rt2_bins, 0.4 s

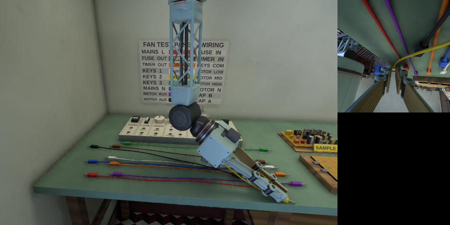R 88 -423 25, -78 38 -50, -44 -90 0, 12. Base. Camera 361 2 416, 8 -93 -36, -100 -8 1

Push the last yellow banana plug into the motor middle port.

0 128 128 128 128 129 128 255 128 128 128
